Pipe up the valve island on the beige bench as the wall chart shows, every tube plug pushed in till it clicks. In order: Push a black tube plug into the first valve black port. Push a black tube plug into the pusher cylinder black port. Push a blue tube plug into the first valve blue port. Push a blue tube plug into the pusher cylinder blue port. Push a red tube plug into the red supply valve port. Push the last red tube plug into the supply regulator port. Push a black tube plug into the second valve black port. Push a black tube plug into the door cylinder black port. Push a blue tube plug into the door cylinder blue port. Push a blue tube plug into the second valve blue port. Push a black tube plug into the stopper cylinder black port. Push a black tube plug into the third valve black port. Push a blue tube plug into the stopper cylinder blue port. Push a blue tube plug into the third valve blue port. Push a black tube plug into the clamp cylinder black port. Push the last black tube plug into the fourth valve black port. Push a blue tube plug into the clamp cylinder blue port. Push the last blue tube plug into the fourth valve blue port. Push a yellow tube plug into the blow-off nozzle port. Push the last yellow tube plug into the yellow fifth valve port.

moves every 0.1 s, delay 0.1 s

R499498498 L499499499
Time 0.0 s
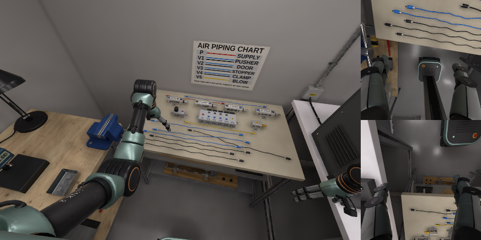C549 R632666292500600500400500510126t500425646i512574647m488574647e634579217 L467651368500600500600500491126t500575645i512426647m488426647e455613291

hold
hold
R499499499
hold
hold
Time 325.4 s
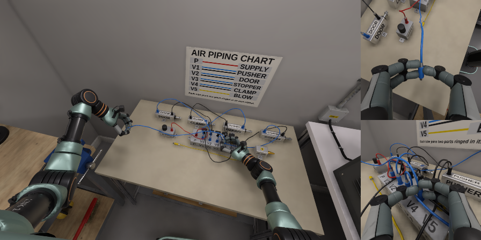C549 R560677370451519585586499550002t500488630i512503630m488510629e574629252 L438650366552585507512501401003t500511628i512491630m488490630e412614284

R500502498
R500500498
R501500497
R501500497
R501500497
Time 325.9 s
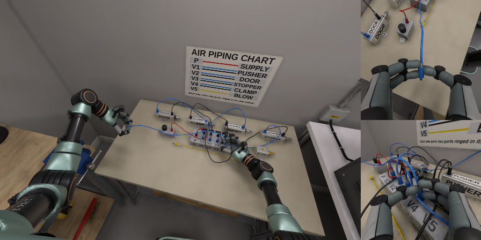C549 R560677368451519585586499550001t500488630i512503630m488510630e574630249 L438650365552585506512500401003t500511628i512491630m488490630e412614283

hold
hold
R501503498
R502506498
R502509498
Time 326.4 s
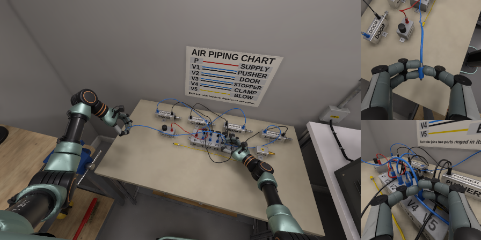C549 R560677368450518585586499550001t500488630i512503630m488510630e575630249 L438650365552585507512500401003t500511628i512491630m488490630e412614283

R502512498
hold
hold
hold
R501506498499501500500t500516488i500489492m500488493
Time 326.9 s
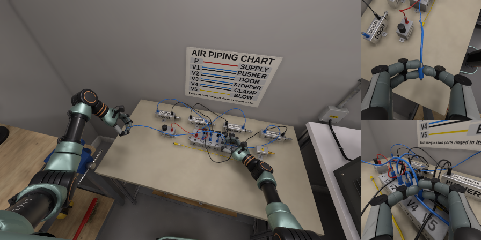C549 R560677369450517585586499551001t500488630i512503630m488510630e575629252 L439650366552585507512501401003t500511628i512491630m488490630e412614284

R501500497500501500500t500507495i500499497m500496497
R504493492t500496500i500511500m500505500
R508484485t500493500i500515501m500509501
R511468480t500492500i500515501m500510501
R511459478t500494500i500509501m500506501
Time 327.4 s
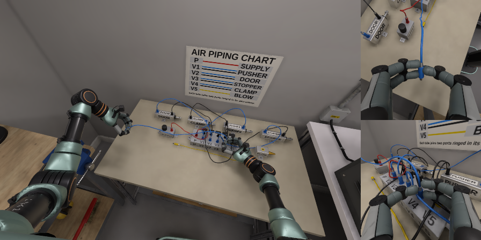C549 R562673363451518585587499550013t500484630i512513630m488515630e577631239 L438650365552585506512500401003t500511628i512491630m488490630e412614282

R507457484t500498500i500503500
R504460493
R501469498
R500477500
R500487499
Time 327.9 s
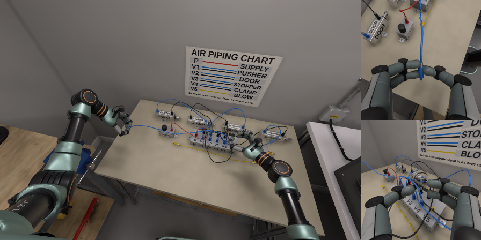C549 R565652359451518585587499550022t500480630i512519631m488519631e583630230 L438650365552585506512500401003t500511628i512491630m488490630e412614283

hold
R500499498
L500499499
hold
B501500499
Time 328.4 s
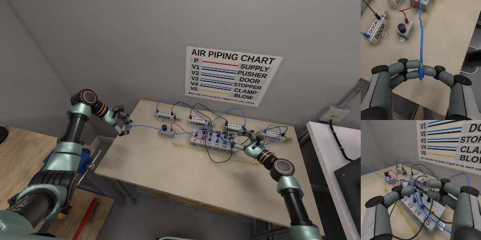C549 R565651359451517585587499550022t500480630i512519631m488519631e583630230 L438650365552585506512500401003t500511628i512491630m488490630e412614283

B508497494
B521492484
B535487474
B545484467
B550481463
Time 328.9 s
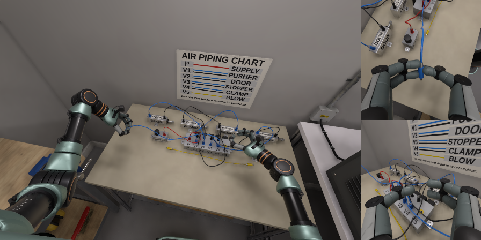C549 R565651359451517586587499550022t500480630i512519631m488519631e582630230 L439650366552585507512501401003t500511628i512491630m488490630e410614280

B549482464
B543484468
B530489476
B517493486
hold
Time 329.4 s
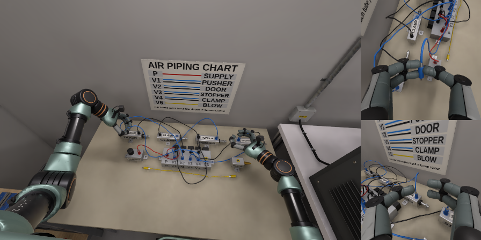C549 R564651357451517585587499550022t500480630i512519631m488519631e582630227 L438650364552585506512500401003t500511628i512491630m488490630e410614280

hold
hold
hold
hold
hold
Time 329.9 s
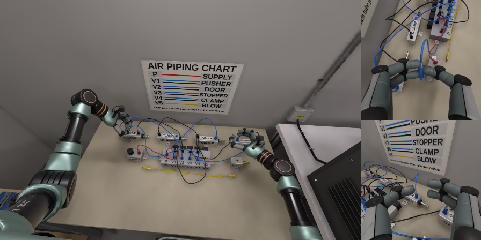C549 R565651359451517585587499550022t500480630i512519631m488519631e584630230 L438651365552585506512500401003t500511628i512491630m488490630e412614283

hold
hold
hold
R500499499
hold
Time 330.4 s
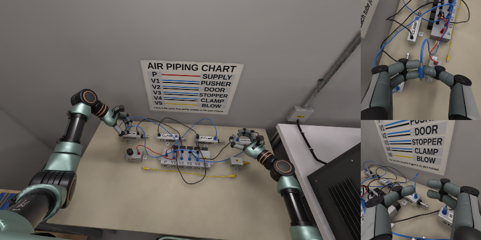C549 R565651359451517585587499550022t500480630i512519631m488519631e584630230 L438650365552585506512500401003t500511628i512491630m488490630e412614283

L501498506500499497500
L501497515501498491500
L508496525502497486500
L520495534503494482500
L535494534504492482500
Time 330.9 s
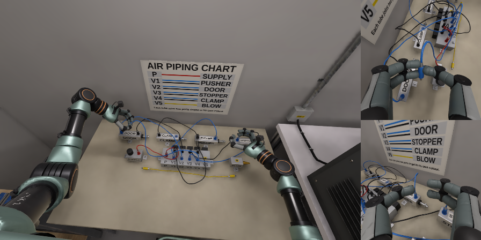C549 R565651359451517585587499550022t500480630i512519631m488519631e584630230 L445649378570570513519500402003t500511628i512492630m488490630e415609290

L546494526504491485500
L552496516504490488500
L555499509504488489500
L555504503505486488500
L555509496506484485500
